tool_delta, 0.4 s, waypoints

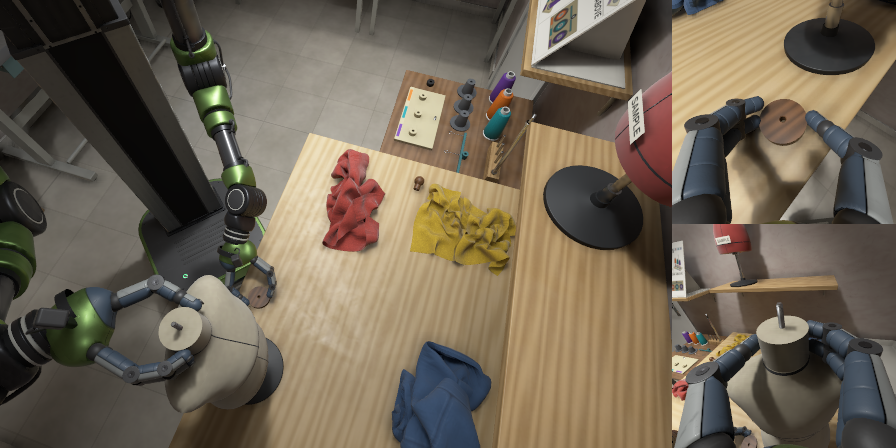R -171 469 85, 99 13 -2, -3 0 -100, 46, tips 0 -32 145, 12 30 146, -12 33 147. L -168 908 252, 39 56 -73, -91 15 -38, 46, tips 0 32 145, 12 -30 146, -12 -33 146. Camera 926, 3 89 45, 100 -3 0

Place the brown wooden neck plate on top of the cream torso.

R499499500500500500485t500522494i500480494m500478494 L511497492500500500482t500496500i500503500m500506500
